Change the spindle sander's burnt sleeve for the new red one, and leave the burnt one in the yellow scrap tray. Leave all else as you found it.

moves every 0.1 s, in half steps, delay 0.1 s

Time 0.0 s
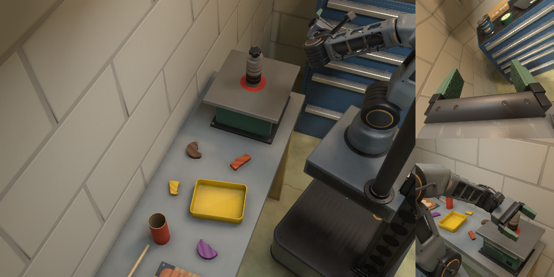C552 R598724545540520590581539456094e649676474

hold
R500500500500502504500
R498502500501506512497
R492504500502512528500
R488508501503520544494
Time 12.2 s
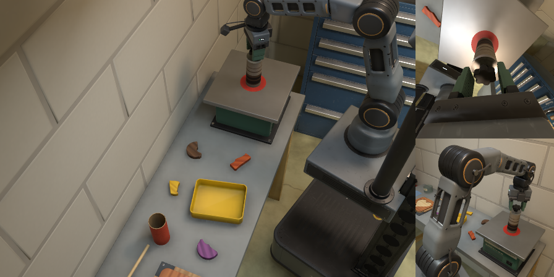C552 R537745535501600499475501597044e609677493

R502500500500500500463
hold
hold
R500500500500476500500
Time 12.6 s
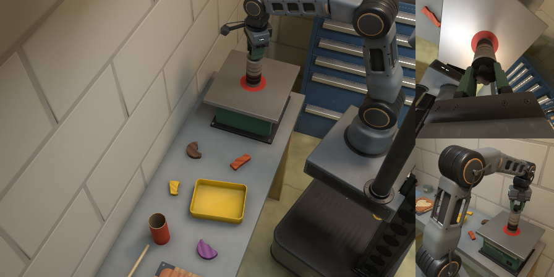C552 R537745535501600500475501597036e609677493

R500500500500432500500
R500500500500404500500
R500500500500396500500
R500500500500394500500
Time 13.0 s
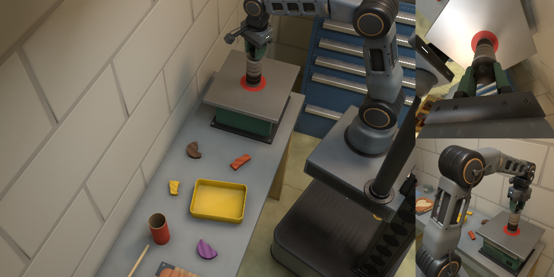C552 R537745535501600499429501571036e609677493

R500500500500394500500
R500500500500396500500
R500500500500396500500
R500500500500394500500
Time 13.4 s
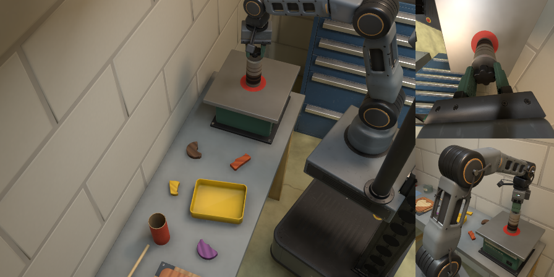C552 R538745535501600499400501497036e609677493

R500500500500394500500
R500500500500396500500
R500500500500394500500
R500500500500394500500
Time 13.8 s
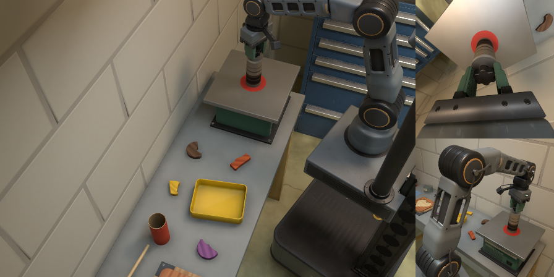C552 R538745535501600499433500426036e609677493

R500500500500396500500
R500500500500394500500
R500500500500394500500
R500500500500394500500
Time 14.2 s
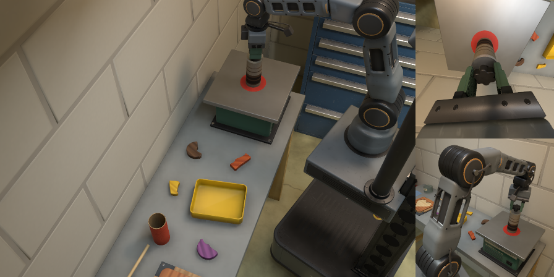C552 R538745535501600499507499400036e609677493

R500500500500394500500
R500500500500394500500
R500500500500396500500
R500500500500396500500
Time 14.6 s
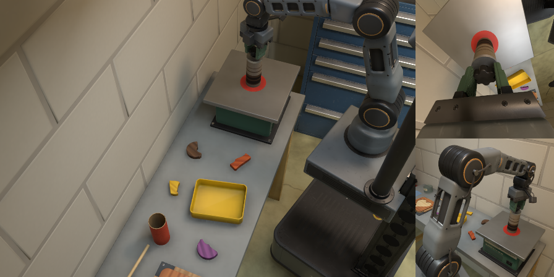C552 R538745535501600500577499436036e609677493

R500500500500394500500
R500500498500394500500
R500500498500394500500
R500500498500394500500
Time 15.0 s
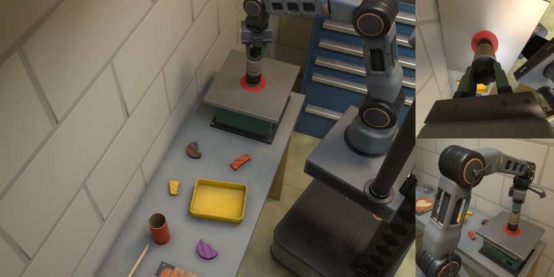C552 R538745535501600500599499511036e609677493

R500500500500394500500
R500500500500418500500
R500500500500462500500
hold
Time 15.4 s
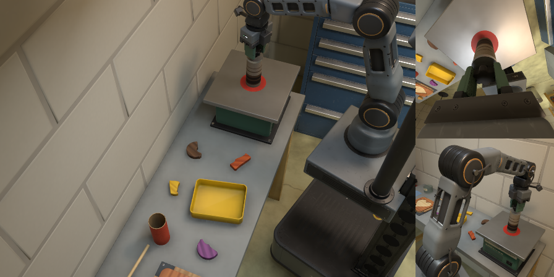C552 R537745535501600500572500570036e609677493

hold
R500500500500500500512
hold
hold
hold
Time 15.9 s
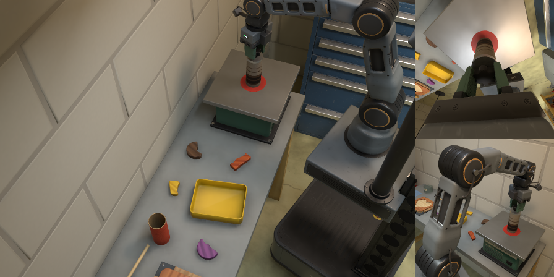C552 R537745535501600500571500570041e609677493

hold
hold
R500500500500508500500
R500500500500544500500
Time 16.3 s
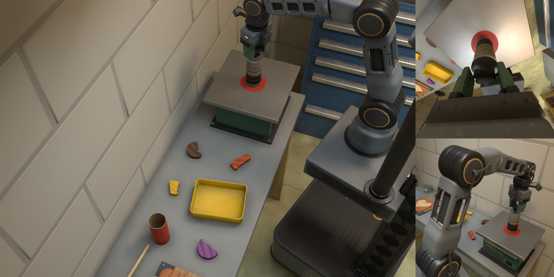C552 R537745535501600500572500570048e609677493

R502500500500584500500
R502500500500602500500
R500500500500604500500
R498500500500604500500
